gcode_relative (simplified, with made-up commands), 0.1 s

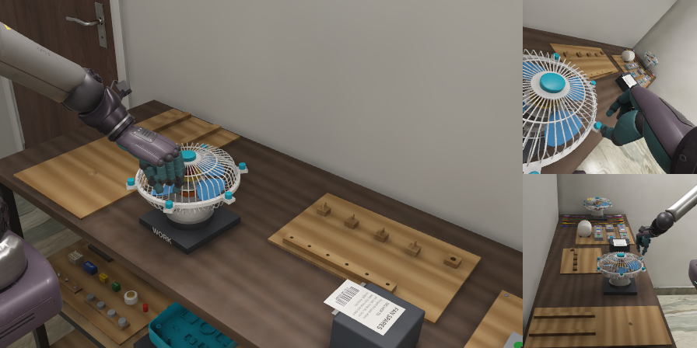R 387 -92 173, 6 -13 -99, 46 -88 14, 9, tips 15 30 124, 15 63 125, 6 44 74, -9 40 65, -21 39 60. Base. Camera -213 -782 751, 68 52 -52, 63 -78 3

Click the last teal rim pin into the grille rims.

G91 G1 X-4.6 Y-0.5 Z5.3 A0.5 B0.1 C2.0 S31.1
M100 (thumb) 0.0 -5.0 0.0
M100 (index) 0.0 4.5 0.0
